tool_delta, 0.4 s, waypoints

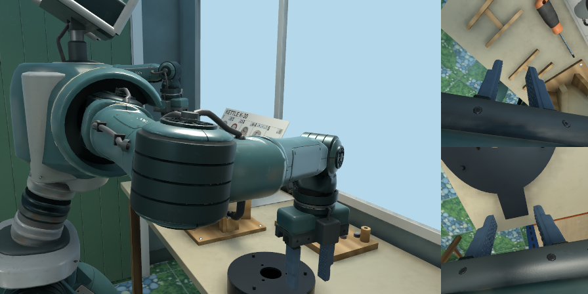R 150 335 546, 0 100 0, 91 0 42, 54. L -164 221 1223, 0 100 1, 89 0 -45, 34. Base. Camera 1207, 0 21 98, 100 -1 0

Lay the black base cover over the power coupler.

R500500535500500500500 L500500500500500499500 B500500500
